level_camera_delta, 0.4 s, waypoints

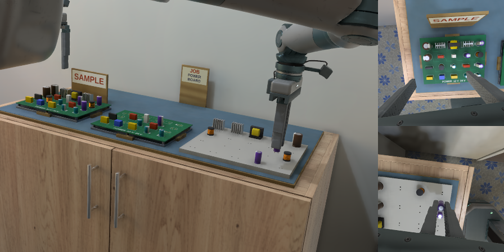R 255 357 1020, 0 100 0, -44 0 -90, 16. L -453 277 1423, 0 100 0, 94 0 -33, 128. Base. Camera 446, 2 31 95, 100 -8 0

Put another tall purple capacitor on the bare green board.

R351488598500499500497 L500501501 B500500500
